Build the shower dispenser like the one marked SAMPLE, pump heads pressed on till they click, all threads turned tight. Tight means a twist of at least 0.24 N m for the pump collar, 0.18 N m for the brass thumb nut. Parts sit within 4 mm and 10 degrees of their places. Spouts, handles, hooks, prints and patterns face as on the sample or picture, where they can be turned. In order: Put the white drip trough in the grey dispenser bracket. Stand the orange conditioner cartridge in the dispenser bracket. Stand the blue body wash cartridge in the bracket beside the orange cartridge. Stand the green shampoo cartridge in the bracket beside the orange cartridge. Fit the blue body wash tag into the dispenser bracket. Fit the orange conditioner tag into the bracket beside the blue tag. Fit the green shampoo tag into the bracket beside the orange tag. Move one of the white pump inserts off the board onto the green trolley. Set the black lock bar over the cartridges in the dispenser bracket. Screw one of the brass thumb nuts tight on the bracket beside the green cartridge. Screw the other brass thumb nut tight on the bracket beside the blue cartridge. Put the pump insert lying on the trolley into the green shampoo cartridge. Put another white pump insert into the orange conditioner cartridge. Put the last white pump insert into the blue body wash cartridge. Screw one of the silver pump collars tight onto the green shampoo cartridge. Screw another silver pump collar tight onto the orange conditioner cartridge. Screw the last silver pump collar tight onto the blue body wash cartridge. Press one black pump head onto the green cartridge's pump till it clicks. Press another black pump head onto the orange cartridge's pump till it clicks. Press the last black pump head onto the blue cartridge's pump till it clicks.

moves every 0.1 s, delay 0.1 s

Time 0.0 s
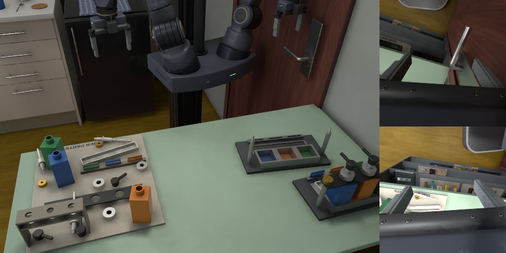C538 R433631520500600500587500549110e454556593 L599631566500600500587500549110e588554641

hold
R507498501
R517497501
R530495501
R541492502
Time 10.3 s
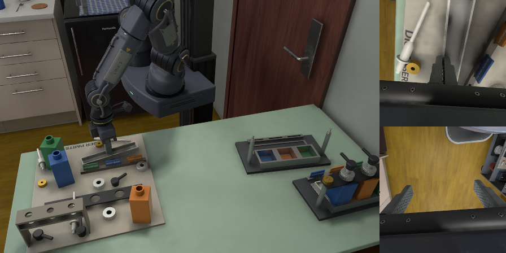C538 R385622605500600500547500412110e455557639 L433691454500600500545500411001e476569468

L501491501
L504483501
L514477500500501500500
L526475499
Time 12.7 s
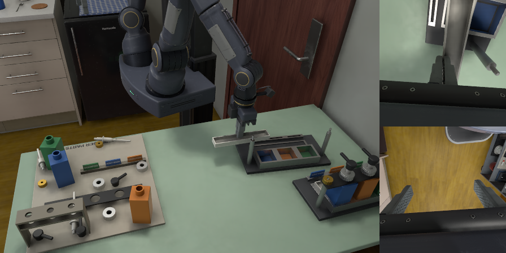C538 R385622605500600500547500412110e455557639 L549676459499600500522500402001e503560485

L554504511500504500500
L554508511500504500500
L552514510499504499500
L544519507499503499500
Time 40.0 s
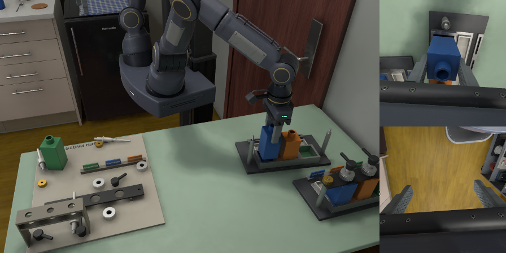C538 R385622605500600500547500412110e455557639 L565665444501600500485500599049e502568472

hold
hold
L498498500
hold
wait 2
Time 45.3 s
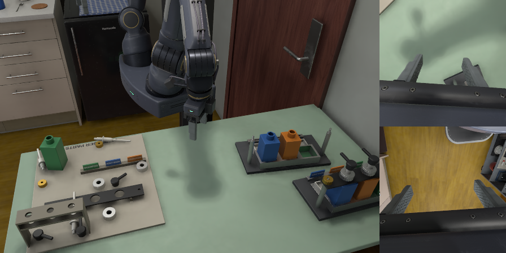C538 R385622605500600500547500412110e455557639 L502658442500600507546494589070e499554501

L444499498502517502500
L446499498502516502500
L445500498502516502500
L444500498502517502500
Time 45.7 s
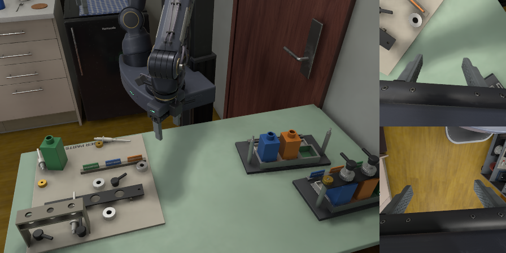C538 R385622605500600500547500412110e455557639 L479657441500600510566492575070e497555496

L444499498502517502500
L446499498502516503500
L446499498502516503500
L446499499502517503500
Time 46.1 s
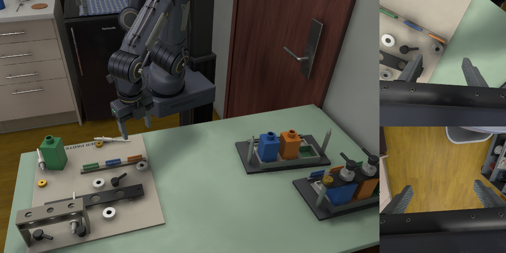C538 R385622605500600500547500412110e455557639 L459657440500599513580492559070e491556489

L445499499502517503500
L446500498502516503500
L446500498502516503500
L445499498502517503500
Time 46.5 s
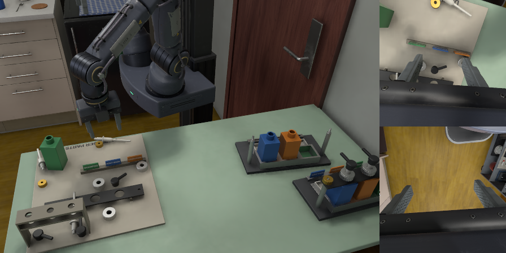C538 R385622605500600500547500412110e455557639 L433657439500599516594494535070e477562478

L446499499502516503500
L446500498502516504500
L446502498502516504500
L448503499502516504500e467524483
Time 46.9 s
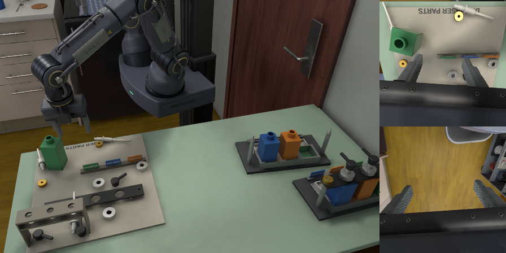C538 R385622605500600500547500412110e455557639 L410657438500598519599497511070e463569471

L458505499501511503500e473521487
L470506499500506502500e479517491
L484505500500503501500
hold
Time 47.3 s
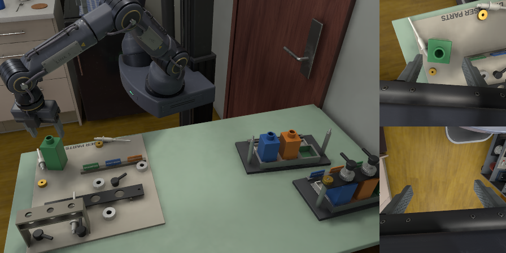C538 R385622605500600500547500412110e455557639 L394659438500598521600500497070e455576467

hold
hold
hold
hold
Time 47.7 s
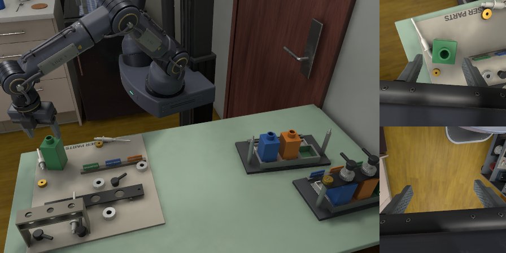C538 R385622605500600500547500412110e455557639 L393660438500598521600501496070e454577467

hold
L502499501
hold
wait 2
L502507502
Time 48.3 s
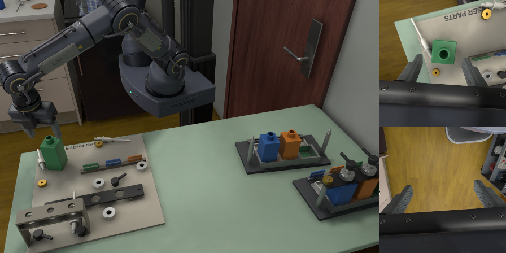C538 R385622605500600500547500412110e455557639 L393660438500598521600501496070e454577467

L503515503499500499500
L503519504
L501517504
L501515503
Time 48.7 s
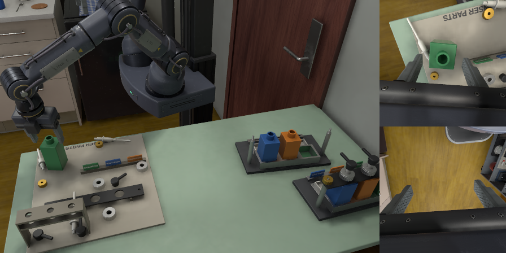C538 R385622605500600500547500412110e455557639 L394666439501598520600500496070e453577467

L501514503
L501514504
L501513504
L501508503
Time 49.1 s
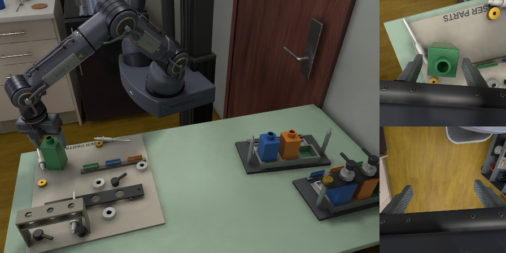C538 R385622605500600500547500412110e455557639 L394673440501598520600500496070e452579466

L501502501
hold
L501499500500500500476
hold
hold
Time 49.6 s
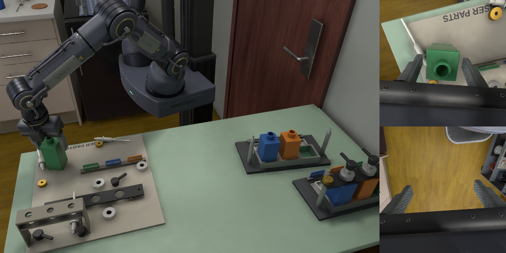C538 R385622605500600500547500412110e455557639 L394674440501598520600500496063e452580465

hold
hold
L501499501500500500495
L500499501500500500495
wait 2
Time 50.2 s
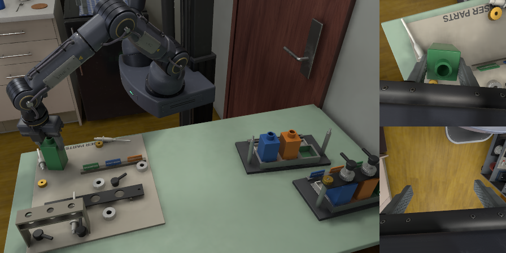C538 R385622605500600500547500412110e455557639 L394674440501598520600500496049e451580465

L501499501
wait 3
L501491500
L504482500
L512473501500502501500
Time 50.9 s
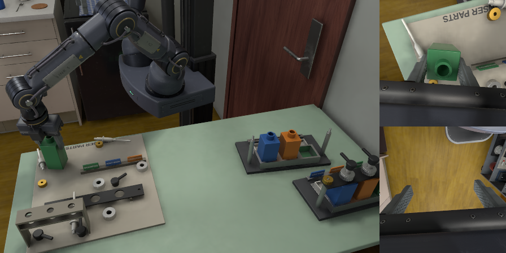C538 R385622605500600500547500412110e455557639 L394671440501598520600500496049e453578466

L524468503500503500500
L535466502499506500500
L544465502499509500500
L550469503499510501500
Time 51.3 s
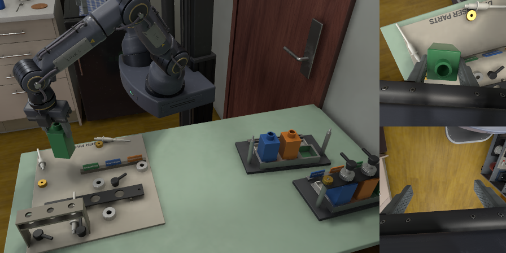C538 R385622605500600500547500412110e455557639 L407658441502598519599500488049e465569471

L553474504499510500500
L555481503499511500500
L557485503499511500500
L558490504500510500500
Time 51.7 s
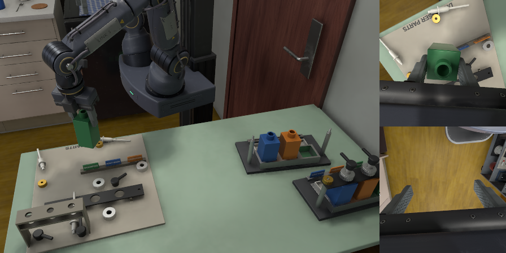C538 R385622605500600500547500412110e455557639 L430649442504598517596501473049e481560480

L558492504500510500500
L558494503499510500500
L558494503499510500500
L558494503499510499500
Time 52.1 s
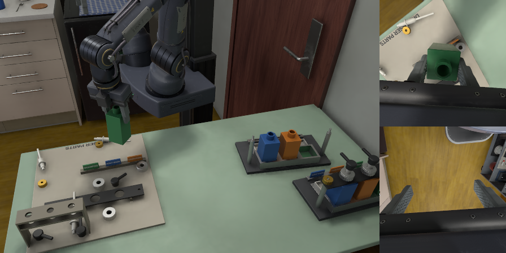C538 R385622605500600500547500412110e455557639 L454647443505599515591501459049e493556491

L559494503500511499500
L558494504500511500500
L558494503500510500500
L558494503499510499500
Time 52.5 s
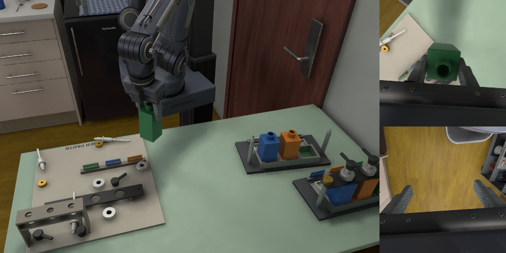C538 R385622605500600500547500412110e455557639 L479645444507599514584501446049e500554502

L557494503499510499500
L557494503500511499500
L559494503500511499500
L558494503500510499500
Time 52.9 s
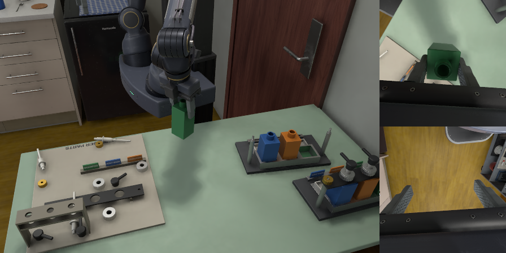C538 R385622605500600500547500412110e455557639 L500643445510599512576500435049e502553508

L558494503500510500500
L557494503500511499500
L558494503499511499500
L559494503499511499500
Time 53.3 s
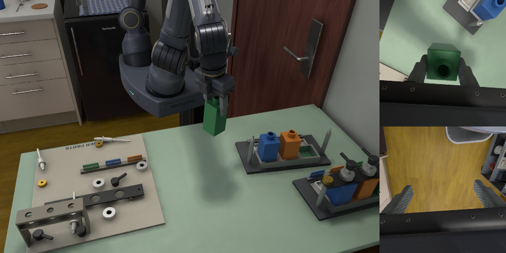C538 R385622605500600500547500412110e455557639 L524641446512599511566500424049e502552511

L557494503500510499500
L557494502500511499500
L557494502500511499500
L558494503500511498500
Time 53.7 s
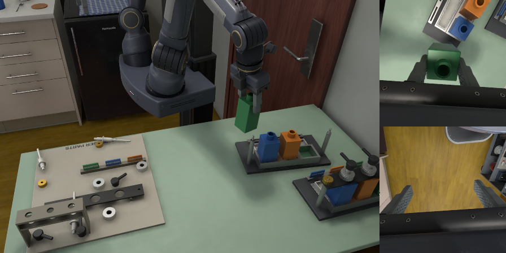C538 R385622605500600500547500412110e455557639 L552638447513599508552500415049e498554501

L557495503500510498500e491515451
L558495503501510499500e500522447
L557497503501511499500e512527451
L557504503500511499500
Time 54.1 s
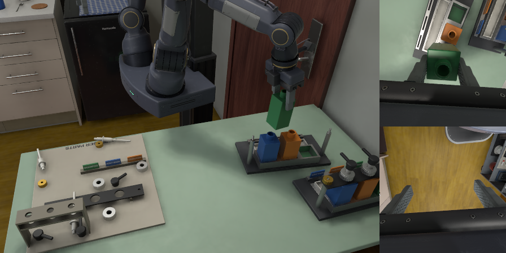C538 R385622605500600500547500412110e455557639 L576636448516598507539500408049e498562480

L555513503500511498500
L547526503501511498500
L537537502501511499500
L525546502500510499500
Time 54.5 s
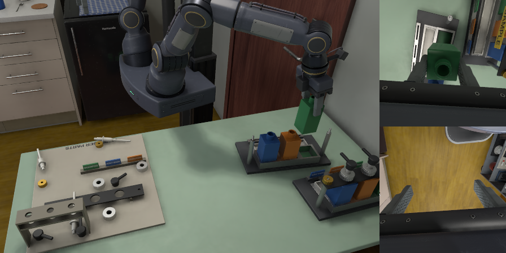C538 R385621605500600500547500412110e455557639 L596647449518598505524500403049e511575468

L514548501500509499500
L504540500500506499500
L499527500500503499500
L498513501
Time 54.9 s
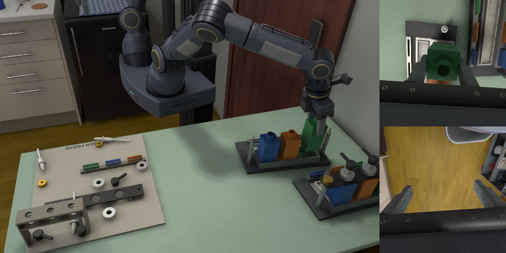C538 R385621605500600500547500412110e455557639 L600663450520598503516500401049e516581464

hold
hold
hold
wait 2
L498498500
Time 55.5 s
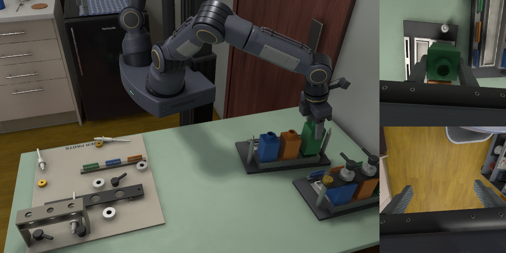C538 R385621605500600500547500412110e455557639 L600665450520598503515500401049e516582464

L497498500
hold
L499499501
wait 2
L500501502
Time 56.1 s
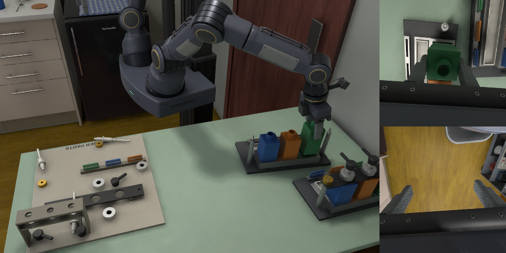C538 R385621605500600500547500412110e455557639 L599665449520598503515500401049e516581464

L500503502
L500504502499500499500e499503497
L499504501
L499504501
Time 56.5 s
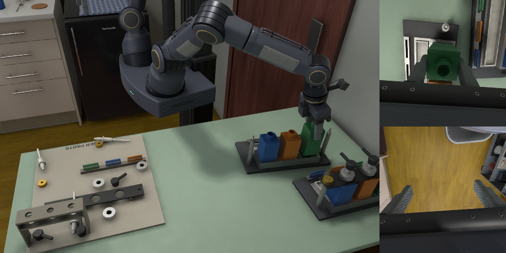C538 R385622605500600500547500412110e455557639 L600666450521598503515499401049e516582463

L499504501
L500504501
L499504501
L499504501
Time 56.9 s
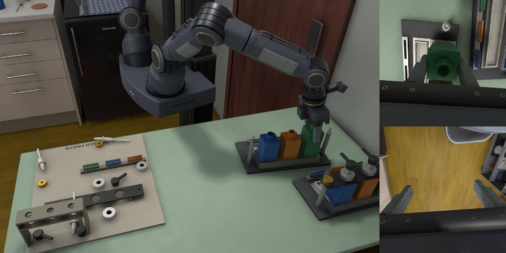C538 R385621605500600500547500412110e455557639 L600669450521598503515499401049e516583463

L499504501
L500504501
L500504501
L499505501
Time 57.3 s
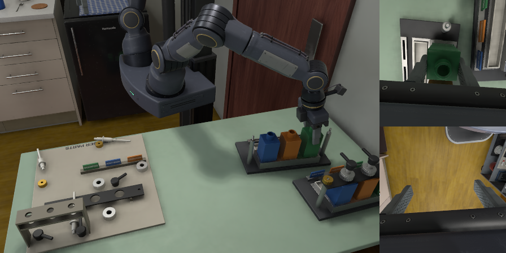C538 R385621605500600500547500412110e455557639 L600671450521598503515499401049e517584462

L499505501
L499504500
L499504500
hold
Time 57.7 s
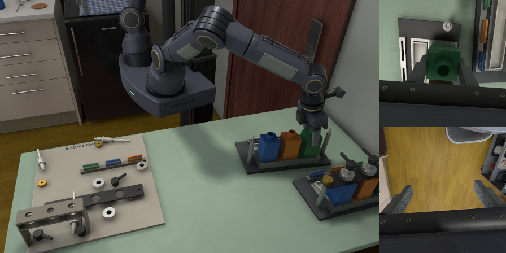C538 R385621605500600500547500412110e455557639 L600673450521598503515500401049e517585462

L499499501
hold
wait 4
L500499501500500500511
hold
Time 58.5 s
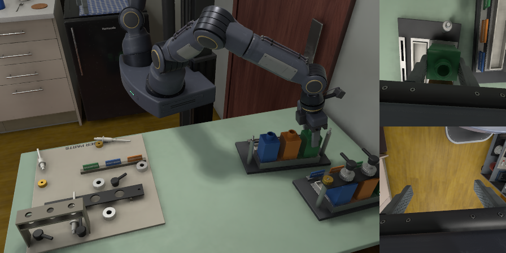C538 R385621605500600500547500412110e455557639 L600673450521598503515499401049e517585462

hold
hold
L499498500
L499490500
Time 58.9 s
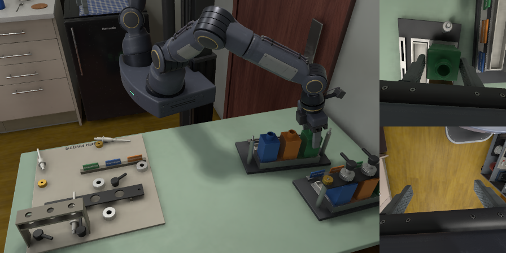C538 R385621605500600500547500412110e455557639 L600673450521598503515499401060e517585462

L499478501
L494465501
L486458499
L470465499500499501500
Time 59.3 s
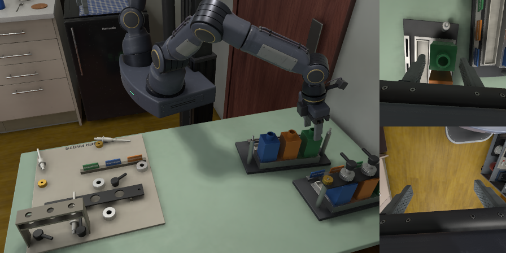C538 R385621605500600500547500412110e455557639 L597660450521598503515499401060e513578466

L455478498499499502460
L446489497498499502460
L443496496498499502460
L442502497499499502500
